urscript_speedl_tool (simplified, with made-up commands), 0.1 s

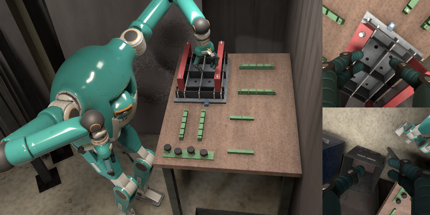R -327 1008 767, 0 100 0, -22 0 97, 39, tips 0 -29 146, 12 27 147, -12 27 147. L 63 1083 1354, 6 100 2, -93 6 -36, 43, tips 0 31 145, 12 -29 147, -12 -29 146. Base. Camera 1267, -10 69 71, 99 14 0

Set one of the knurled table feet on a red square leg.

right: speedl(in_tool([0.000, 0.000, 0.000, 0.00, 0.00, 0.00]), a=5)
right: rq_move(175)
right: set_thumb([0.000, 0.000, 0.000])
right: set_index([0.000, 0.000, 0.000])
right: set_middle([0.000, 0.000, 0.000])
left: speedl(in_tool([0.114, 0.205, 0.015, -0.03, -0.05, -1.01]), a=5)
left: rq_move(168)
left: set_thumb([0.000, 0.000, 0.000])
left: set_index([0.000, 0.000, 0.000])
left: set_middle([0.000, 0.000, 0.000])
set_base([0.000, 0.000, 0.00])
